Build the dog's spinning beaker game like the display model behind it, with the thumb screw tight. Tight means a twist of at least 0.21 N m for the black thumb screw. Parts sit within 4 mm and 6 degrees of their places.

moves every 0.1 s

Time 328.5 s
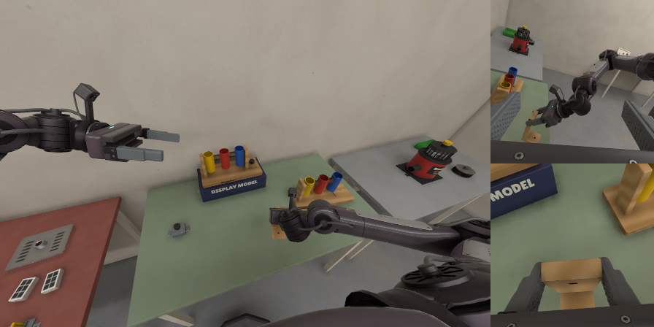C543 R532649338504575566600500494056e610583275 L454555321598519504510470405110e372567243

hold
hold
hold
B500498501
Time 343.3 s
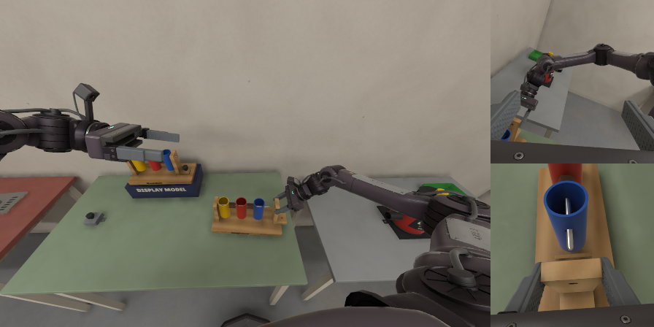C543 R529664352433575504505500600056e604579287 L454555321598519504510470405110e372567243

hold
hold
hold
hold
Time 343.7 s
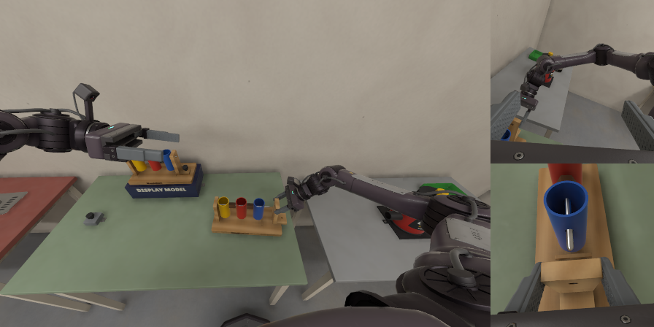C543 R529664352433575504505500600056e604579287 L454555321598519504510470405110e372567243

hold
hold
hold
hold
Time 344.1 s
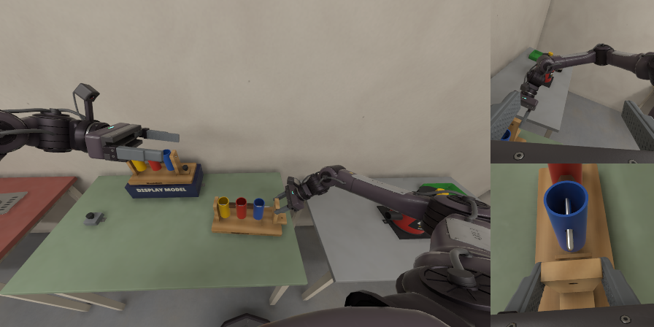C543 R529664352433575504505500600056e604579287 L454555321598519504510470405110e372567243

hold
hold
hold
hold
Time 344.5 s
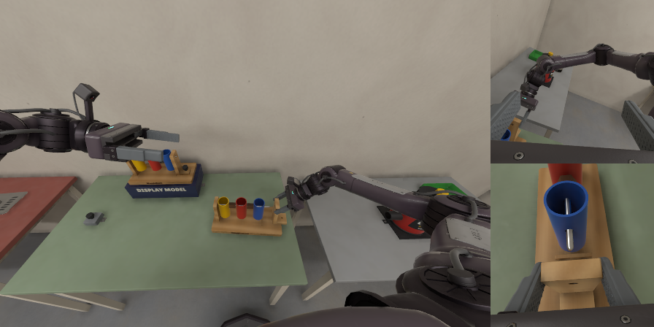C543 R529664352433575504505500600056e604579287 L454555321598519504510470405110e372567243

hold
hold
hold
hold
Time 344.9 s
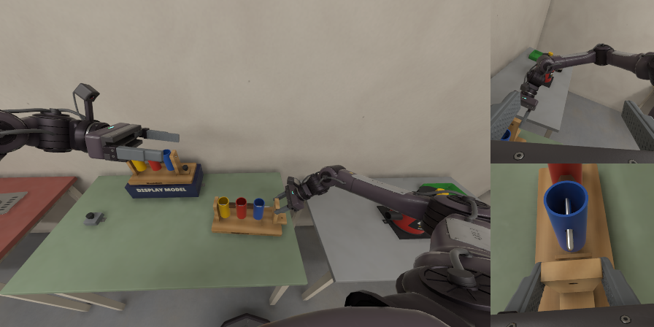C543 R529664352433575504505500600056e604579287 L454555321598519504510470405110e372567243

R494501498
R489503498
R485502499
R484500500
